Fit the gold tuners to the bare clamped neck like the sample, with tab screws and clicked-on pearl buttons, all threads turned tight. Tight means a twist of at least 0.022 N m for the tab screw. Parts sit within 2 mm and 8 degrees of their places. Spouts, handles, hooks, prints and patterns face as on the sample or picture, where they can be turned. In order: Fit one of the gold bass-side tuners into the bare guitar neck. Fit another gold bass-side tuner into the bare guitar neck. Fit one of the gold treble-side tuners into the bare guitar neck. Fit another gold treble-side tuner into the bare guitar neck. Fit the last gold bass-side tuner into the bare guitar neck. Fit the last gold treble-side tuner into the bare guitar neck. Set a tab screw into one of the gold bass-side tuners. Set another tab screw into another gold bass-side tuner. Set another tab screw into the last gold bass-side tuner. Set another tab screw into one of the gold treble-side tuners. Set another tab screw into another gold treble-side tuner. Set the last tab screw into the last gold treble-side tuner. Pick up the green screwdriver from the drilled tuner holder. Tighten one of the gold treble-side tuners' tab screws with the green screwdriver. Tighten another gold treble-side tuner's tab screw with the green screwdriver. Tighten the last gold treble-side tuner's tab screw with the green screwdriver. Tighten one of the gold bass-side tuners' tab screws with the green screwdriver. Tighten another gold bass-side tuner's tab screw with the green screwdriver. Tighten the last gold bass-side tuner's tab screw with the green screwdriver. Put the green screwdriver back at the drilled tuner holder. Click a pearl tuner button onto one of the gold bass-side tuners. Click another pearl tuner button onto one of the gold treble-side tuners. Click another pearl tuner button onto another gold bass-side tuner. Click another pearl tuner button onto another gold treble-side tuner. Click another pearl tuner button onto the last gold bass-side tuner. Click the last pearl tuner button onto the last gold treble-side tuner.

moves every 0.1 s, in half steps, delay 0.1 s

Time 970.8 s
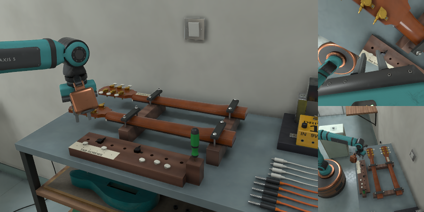C525 R432611467499600500596501528029

R503518468500542500500
R503524468500542500500
R501530469499542499500
R500534476499538499500
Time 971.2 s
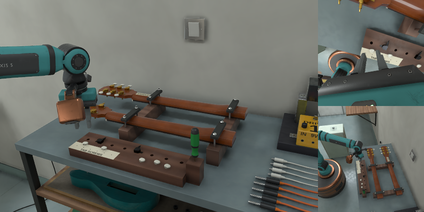C525 R433615461499600500600501500029

R499534484500532500500
R499528490500522500500
R499522496500514500500
hold
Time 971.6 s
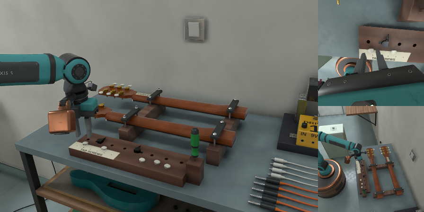C525 R433621459499600500599500484029

hold
R497498497
hold
hold
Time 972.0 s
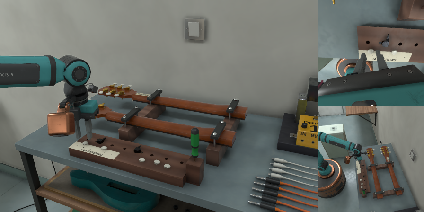C525 R433622459499600500599501483029

R497510500500500500495
R497520500
R497526500
R497520500
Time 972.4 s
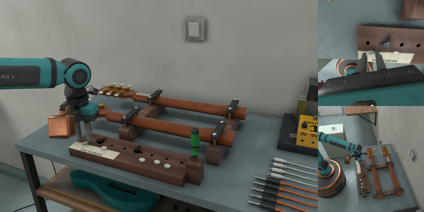C525 R433625459499600500599501483024

R497514500
R499510499
R499506499
hold
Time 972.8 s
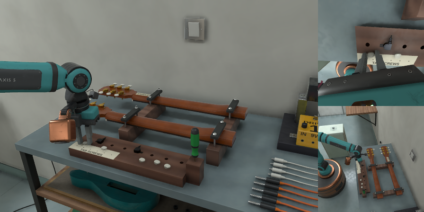C525 R433628459499600500599501483024

hold
R496498498500500500494
hold
R497498500500500500494
